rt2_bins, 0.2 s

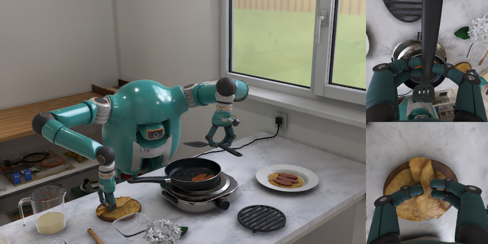R 468 -305 806, -13 -2 -99, -98 -14 13, 13, tips 0 -16 129, 12 14 130, -12 15 130. L 620 107 1037, 4 -15 -99, 22 -96 15, 13, tips 0 16 128, 12 -14 130, -12 -13 130. Base. Camera 1973 -585 1662, -88 36 -32, 39 92 -3

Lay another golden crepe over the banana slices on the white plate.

0 128 128 128 129 125 128 233 128 130 128 128 126 128 128 126 128 128 128 128 128 128 128 255 128 128 128 128 128 128 128 128 128 128 128 128
